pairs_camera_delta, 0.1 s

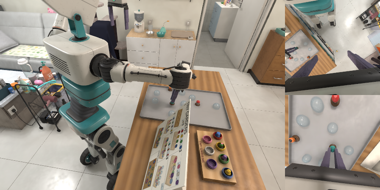R 209 31 1094, -15 77 62, -2 63 -78, 16. L -158 -475 1082, 0 78 63, -77 -40 50, 128. Base. Camera 781, 0 -78 -63

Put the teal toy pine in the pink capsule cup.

R: position x=+12 y=-25 z=-30 rotation rx=-0.1 ry=+0.0 rz=+0.1 grip=-8 | L: position x=+0 y=+0 z=+0 | base forward=+0 left=+0 turn_left=+0.0
